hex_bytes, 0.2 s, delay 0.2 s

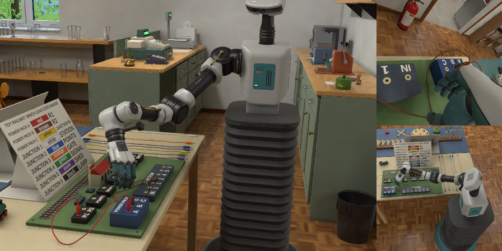R -200 579 1388, -8 100 -5, 53 0 -85, 38, tips 15 20 124, 21 73 126, 4 72 126, -13 72 122, -28 74 109. Base. Camera 1416, 1 26 96, 100 -2 0

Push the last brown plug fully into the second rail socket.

7FA7F67077FE81280094F800800800800800800800800800800800800800800800800800800
